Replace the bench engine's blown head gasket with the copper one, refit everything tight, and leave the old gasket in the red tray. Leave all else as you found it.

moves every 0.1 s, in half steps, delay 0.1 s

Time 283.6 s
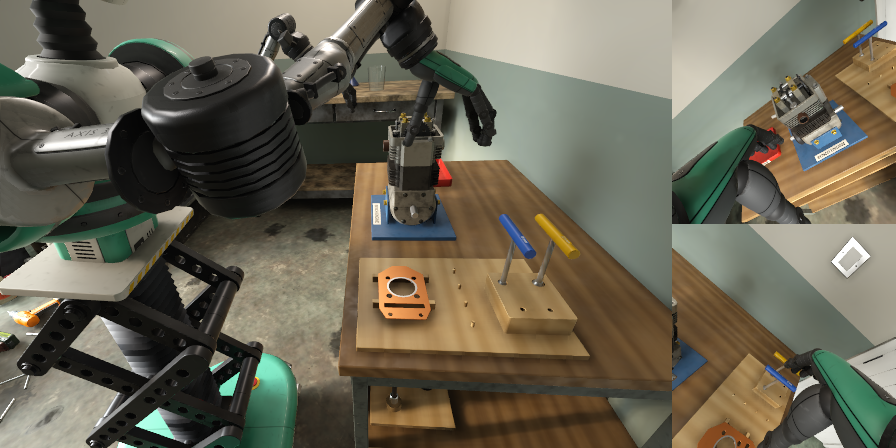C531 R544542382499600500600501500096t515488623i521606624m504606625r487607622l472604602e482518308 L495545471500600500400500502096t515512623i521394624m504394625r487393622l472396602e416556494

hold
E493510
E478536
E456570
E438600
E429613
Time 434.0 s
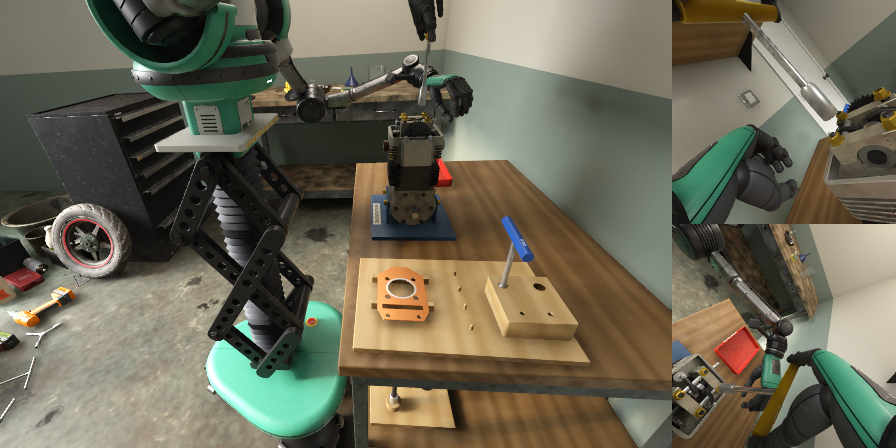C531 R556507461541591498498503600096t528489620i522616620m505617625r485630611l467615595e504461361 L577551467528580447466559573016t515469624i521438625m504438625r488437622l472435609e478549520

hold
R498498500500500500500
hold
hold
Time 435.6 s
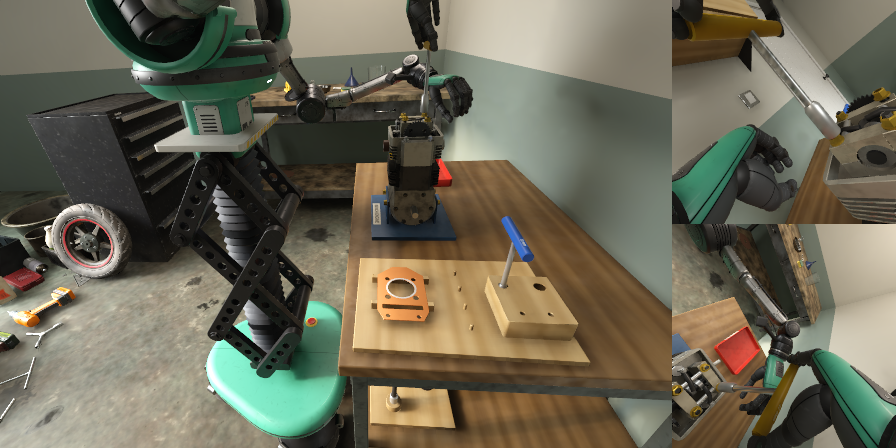C531 R556510462546589499495503600096t528489620i522616620m505617625r485630611l466615594e504462361 L577551467528580447466560573016t515469624i521438625m504438625r488437622l472435609e478549520

R498498496502500496500
R498500496502500496500
hold
R498502500
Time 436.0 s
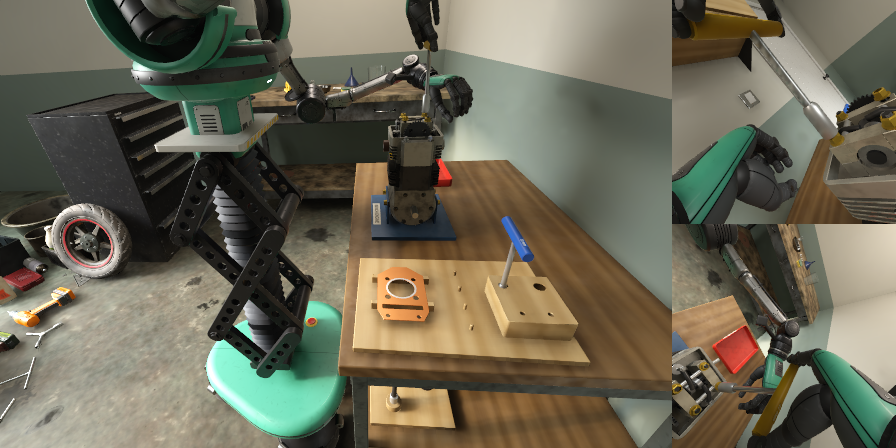C531 R556510462548588500495503600096t528489620i522616620m505617625r485630611l466615594e504462360 L577551467528580447466560573016t515469624i521438625m504438625r488437622l472435609e478549520

R498504500
hold
hold
R500498500
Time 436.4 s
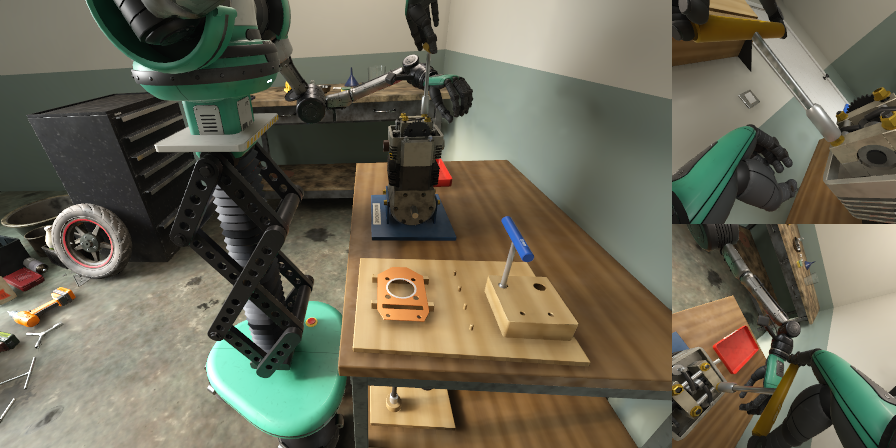C531 R556511462548588500495503600096t528489620i522616620m505617625r485630611l466615594e504462360 L577551467528580447466560573016t515469624i521438625m504438625r488437622l472435609e478549520

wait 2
R498502500
R498506500500496500500
R498506498500480500500
R500502498500464500500
R500500496500452500500
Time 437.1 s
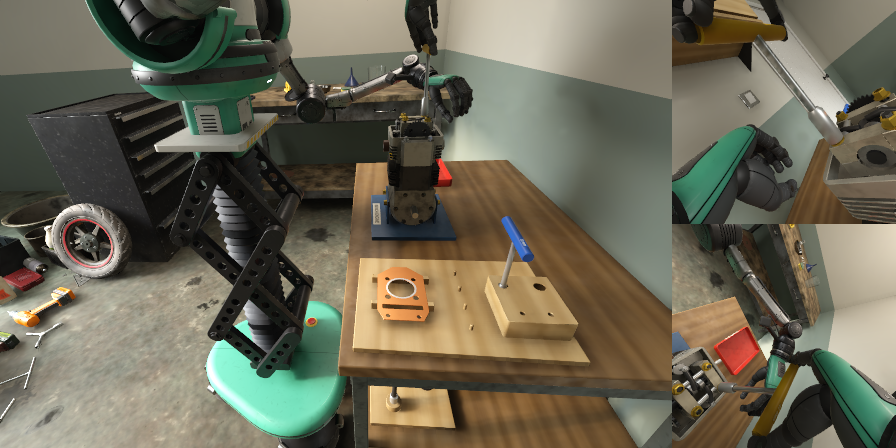C531 R555512462548588504486503599096t528489620i522616620m505617625r485630611l466615594e505467359 L577551468528580447466560573016t515469624i521438625m504438625r488437622l472435609e478549520

R500500496500450500500e514548503
R500502496500450500500
R500500498500450500500
R500502498498450500500
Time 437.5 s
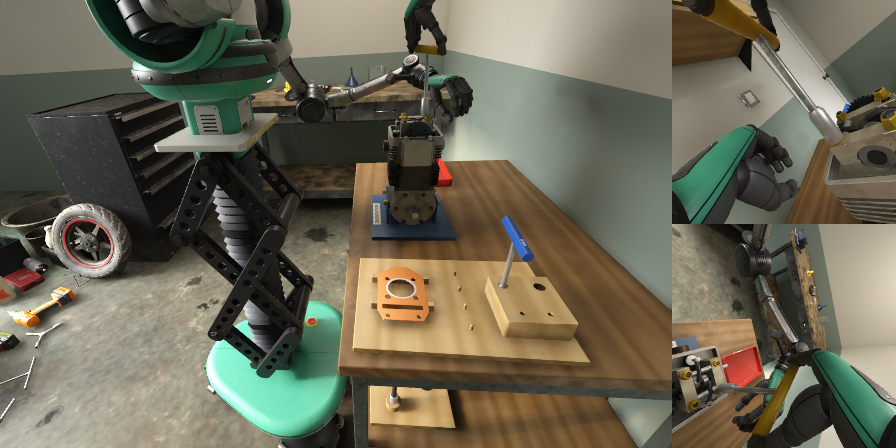C531 R555512462544588518458503591096t528489620i522616620m504617625r485630611l466615594e507474359 L577551467528580447466559573016t515469624i521438625m504438625r488437622l472435609e478549520

R500500498498450500500
R500500498500450500500e513516537
R500500500500454502500
R500500500500470500500
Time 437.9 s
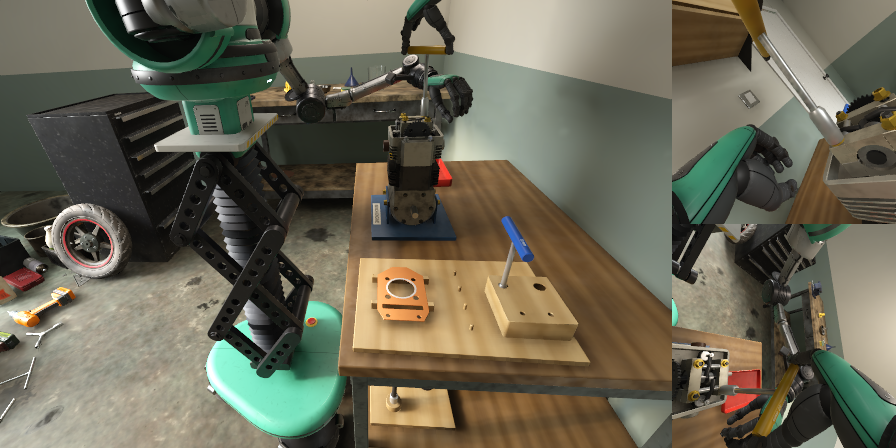C531 R555512462536588532429503571096t528489620i522616620m504617625r485630611l466615594e510480364 L577551467527580447466559573016t515469624i521438625m504438625r488437622l472435609e478549520

hold
R498500500500498500500
hold
hold
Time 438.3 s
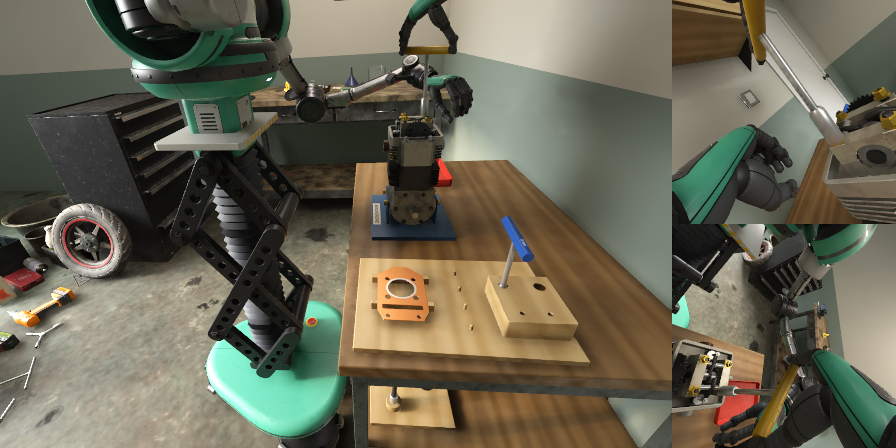C531 R555512462531588537420503561096t527488620i522616620m505616625r485630611l466615594e511481368 L577551467527580447466560573016t515469624i521438625m504438625r488437622l472435609e478549520

Rt497496499i502509495m500516493
Rt488488498m500520491
Rt482488497i501509495m499520490
Rt488489496i501507495m499513492
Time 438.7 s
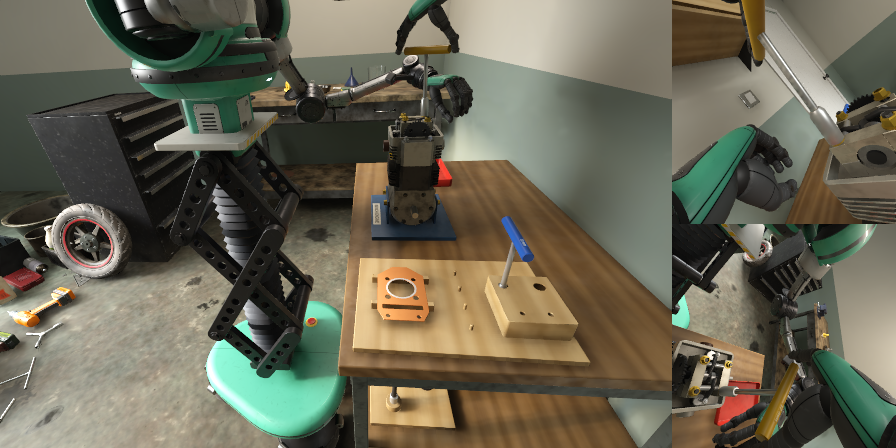C531 R555512462531588537421503561096t516478619i524624615m505635617r485630611l466615594e511481368 L577551468528580447466560573016t515469624i521438625m504438625r488437622l472435609e478549520

Rt496492495m500502498
Rt501495497m500497502
hold
Rt500499500m500497502
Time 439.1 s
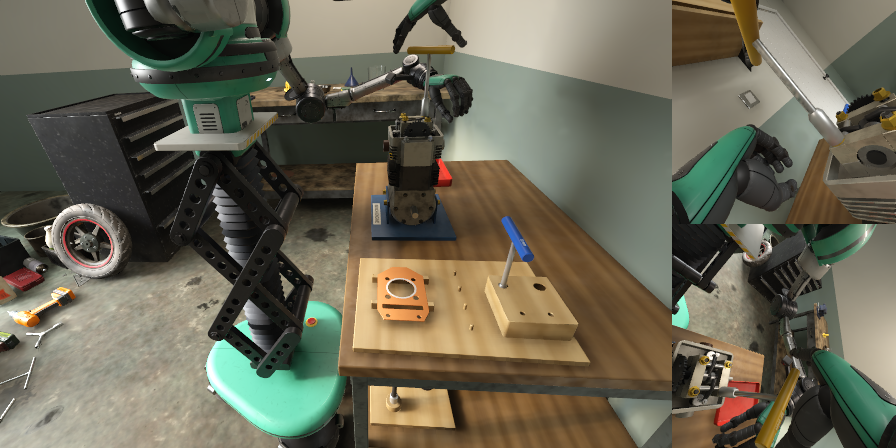C531 R555512462531588537421502561096t512471614i524627613m504637615r485630611l466615594e511481368 L577551467528580447466560573016t515469624i521438625m504438625r488437622l472435609e478549520

hold
hold
R509492511505522510500
R516488519510544519500
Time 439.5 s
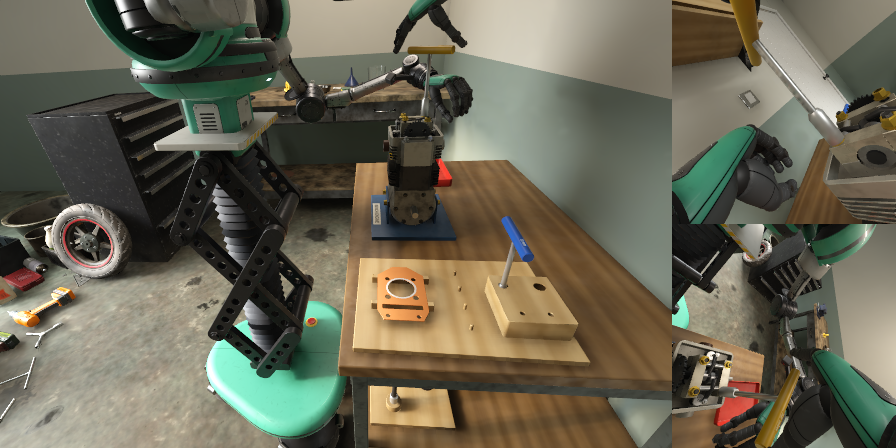C531 R555512462531588537421502561096t512471615i524627613m504635617r485630611l466615594e511481368 L577551467528580447466560573016t515469624i521438625m504438625r488437622l472435609e478549520

R507492511512560527500t500499499
R492502501515566529500e485496443
R483500512515568531500e483480449
R489490533515566529500
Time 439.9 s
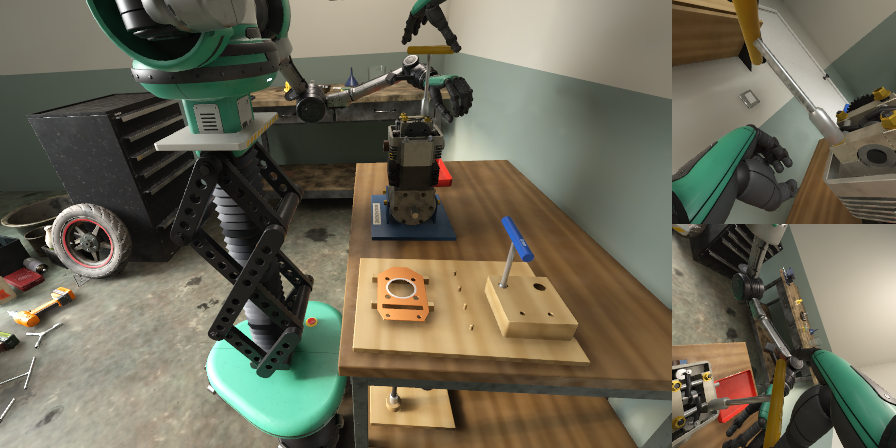C531 R555512465527591531460482590096t512470614i524628613m504635617r485630611l466615594e509480360 L577552467527580447466560573016t515469624i521438625m504438625r488437622l472435609e478549520

R520484546512556523500
R551490550510542517500
R564496563507522509500
R551498578502508504500t499500500
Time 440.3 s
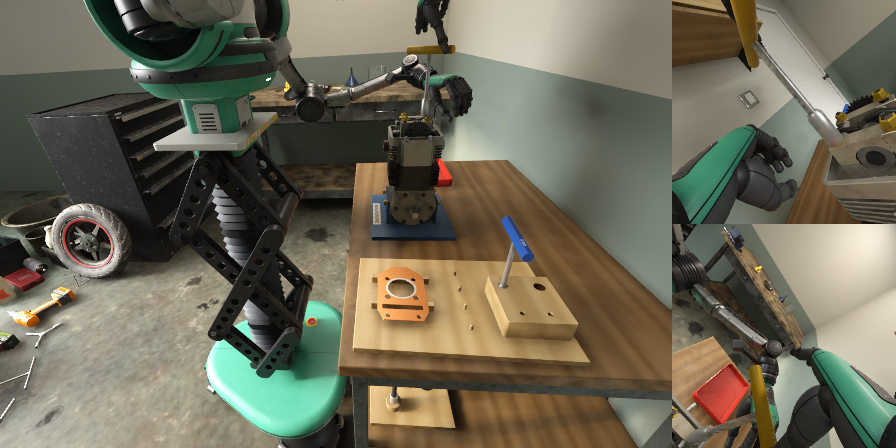C531 R561509473524593529490473596096t512470614i524628612m504635617r485630611l466615594e509476363 L576551467528580447466560573016t515469624i521438625m504438625r488437622l472435609e478549520

R514500589t492501500e512496589
R478498588t491502499e504484570
R440498570t490501498e497472530
R417496540t492499496
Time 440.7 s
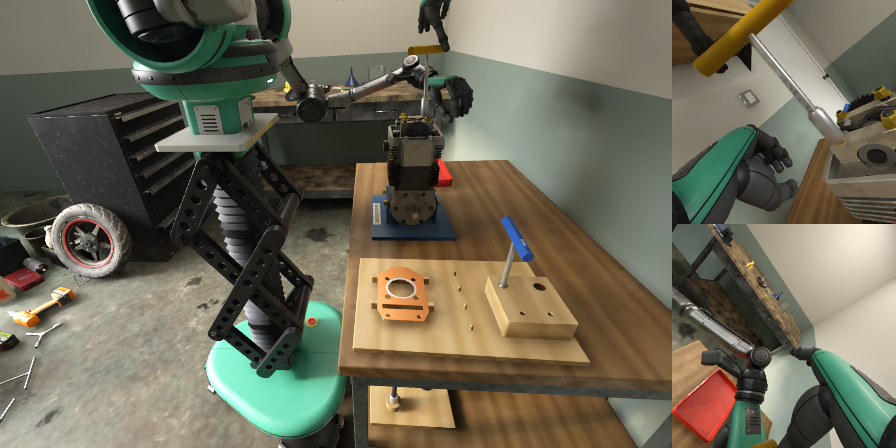C531 R562510490524593529492473596096t504471614i524628612m504635617r485630611l466615594e512476380 L577552468527580447466559573016t515469624i521438625m504438625r488437622l472435609e478549520

R409496498t499500499
R417500467502500500500t506499501
R449500466t510499503
R478500484t507500503
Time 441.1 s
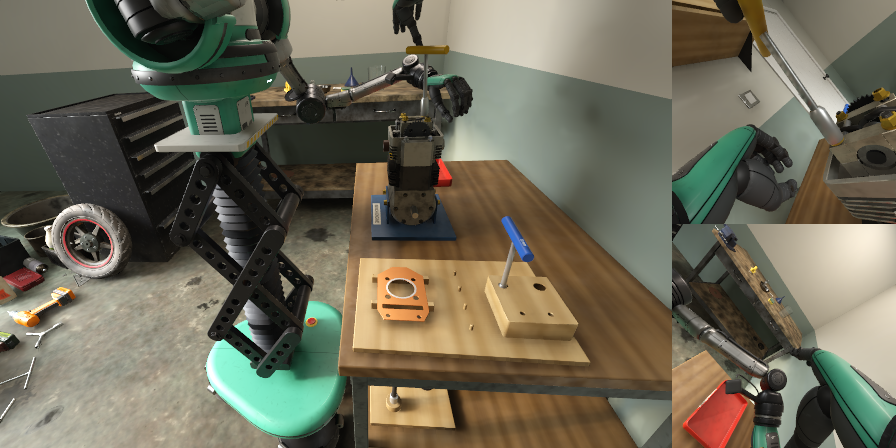C531 R545509489525592529492472596096t502472613i524628612m504635617r485630611l466615594e510469374 L576551468528580447466560573016t515469624i521438625m504438625r488437622l472435609e478549520

Rt498501500
R500500504t498497497
Rt503494497
Rt507497500
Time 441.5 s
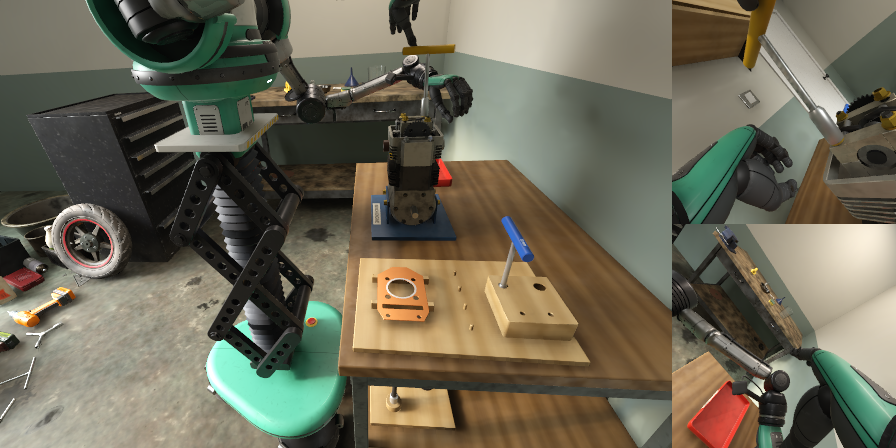C531 R544509488524593529492472596096t506472614i524628612m504635617r485630611l466615594e509468372 L577551468527580447466560573016t515469624i521438625m504438625r488437622l472435609e478549520

hold
R500498498t501498498
Rt498495496
Rt497495496
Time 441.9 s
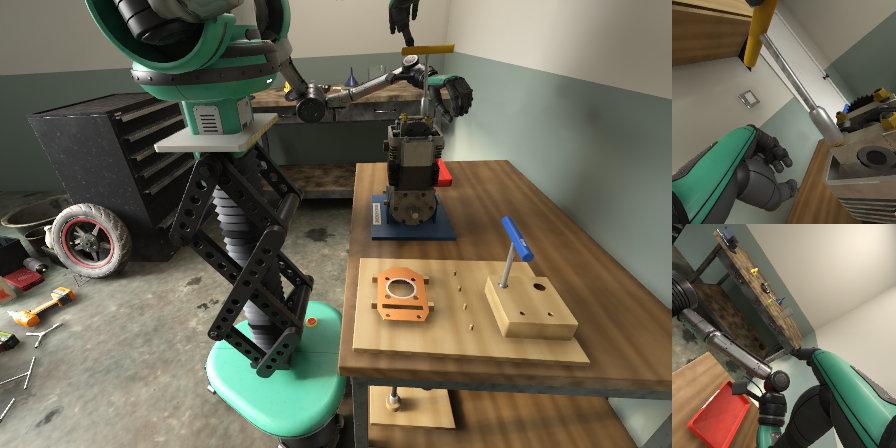C531 R544509488524593529492472596096t509471614i524628612m504635617r485630611l466615594e509468372 L577551467528580447466560573016t515469624i521438625m504438625r488437622l472435609e478549520

Rt492498497
Rt492500498
Rt493501499
R497500488t502500501
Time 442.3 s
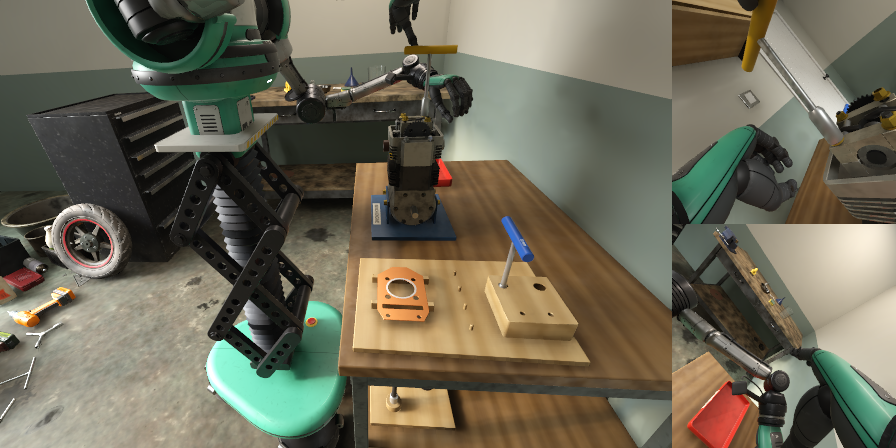C531 R544509488524593529492472596096t502470612i524628612m504635617r485630611l466615594e509468372 L577551468528580447466560573016t515469624i521438625m504438625r488437622l472435609e478549520

R488502457t507500502e488490457
R489504427t508500502e482496429
R516502414t502501501e483516427
R550502427t497501500e496538456
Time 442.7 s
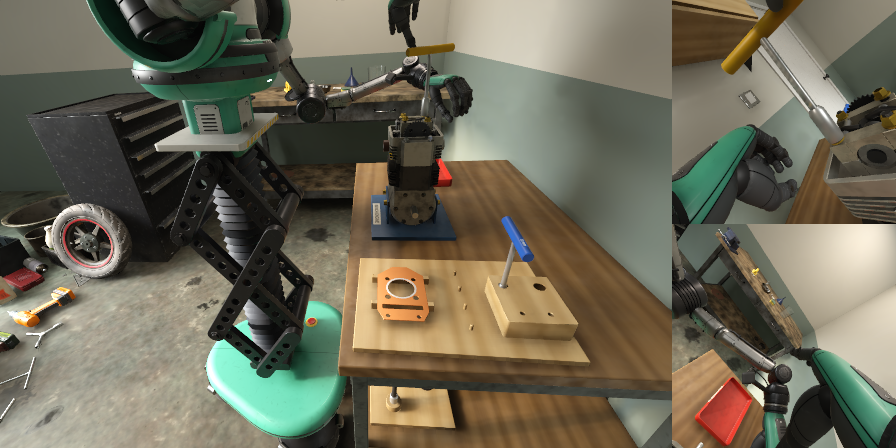C531 R544509477525592529492472596096t508471615i524628612m504635617r485630611l466615594e506468361 L576551468528580447466560573016t515469624i521438625m504438625r488437622l472435609e478549520

R581500459t494501499e510544497
R592502498t493500498e519536536
R584502541t494499497e525522572
R559500571t498498498
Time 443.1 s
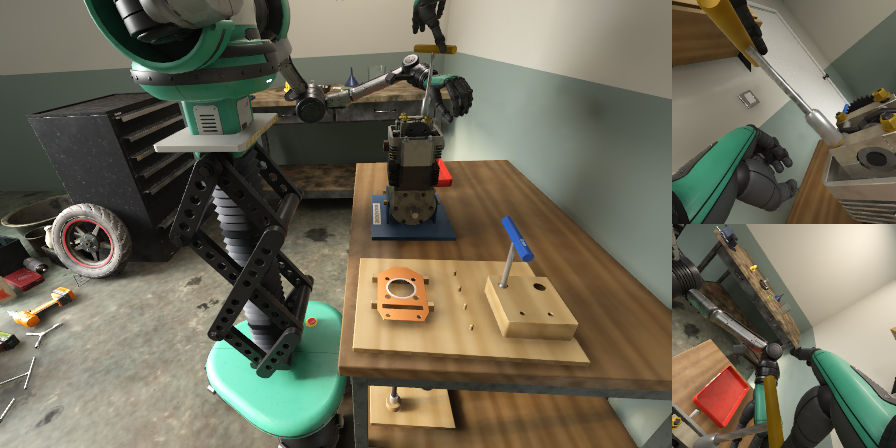C531 R561510474524593529492472596096t501472613i524628612m504635617r485630611l466615594e509475366 L577552467527580447466559573016t515469624i521438625m504438625r488437622l472435609e478549520

R522496588t502498499
R484498590t504499501
R447496575t503501502
R424496549t499504502e493460507
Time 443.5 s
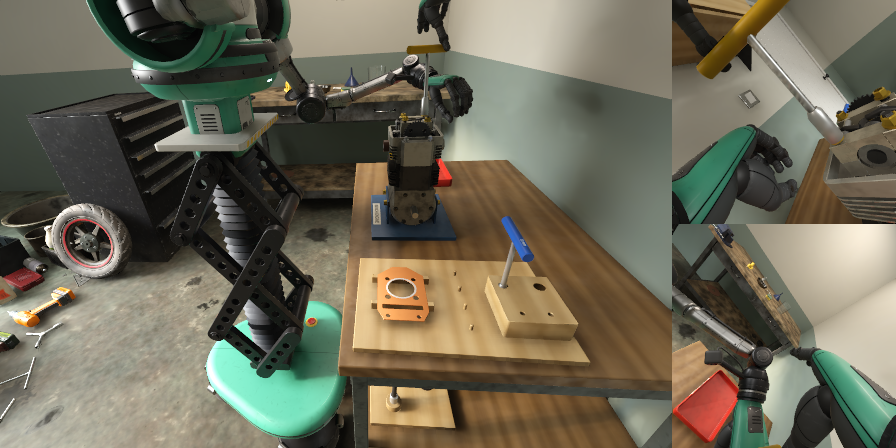C531 R560510491524593529492472596096t503470613i524628612m504635617r485630611l466615594e512475380 L577551468527580447466560573016t515469624i521438625m504438625r488437622l472435609e478549520

R411496510t495506502
R413498472
R432500436t501503502
R464500417t505500501e478486414
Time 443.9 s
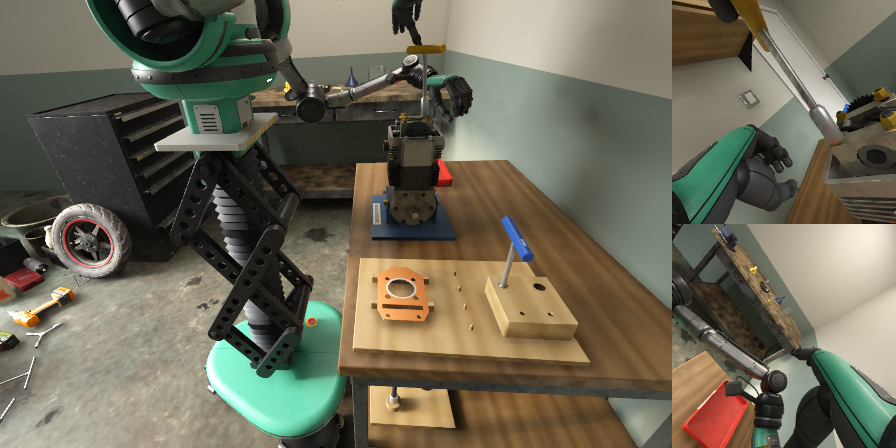C531 R543509487525592529492472596096t498476615i524628612m504635617r485630611l466615594e508466371 L576551468527580447466560573016t515469624i521438625m504438625r488437622l472435609e478549520

R506500409t505497500e483510423
R543500420t503494497
R573500445t500494496
R589500480t497495496
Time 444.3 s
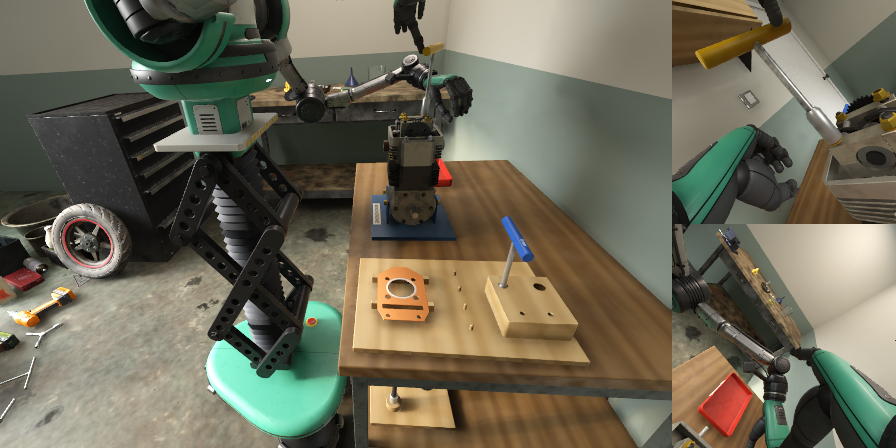C531 R549509472524592530492472596096t504472614i524628612m504635617r485630611l466615594e506471359 L576551467528580447466560573016t515469624i521438625m504438625r488437622l472435609e478549520

R588500520t499497498
R571500556e523518582
R539500581t499500500e518500593
R504498592t497502501
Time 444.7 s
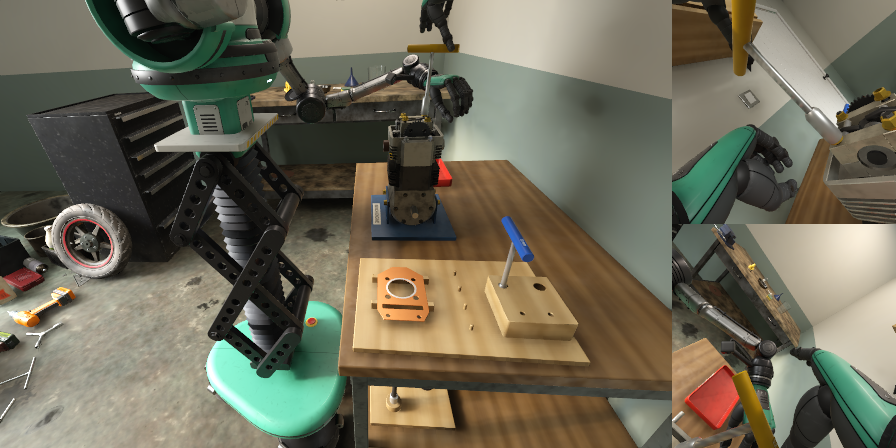C531 R563509478523593529492472596096t503469612i524628612m504635617r485630611l466615594e510476368 L577552467528580447466559573016t515469624i521438625m504438625r488437622l472435609e478549520

R465496583t497503501
R433498562t497505502
R412498526t497506502e491456487
R411496490t502505504e484448457
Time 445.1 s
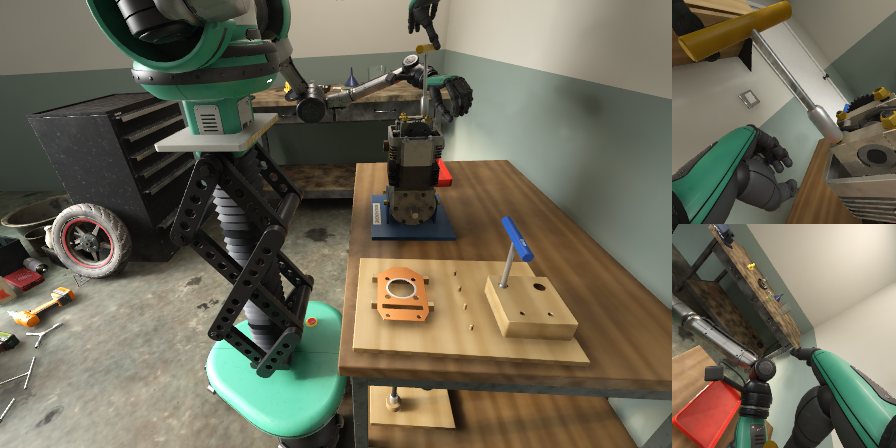C531 R553509493524593529492472596096t498474613i524628612m504635617r485630611l466615594e511471379 L577551468527580447466560573016t515469624i521438625m504438625r488437622l472435609e478549520

R425496451t506503503
R449500424t504500501
R488500409t498498498
R524500411t499497498e488524431
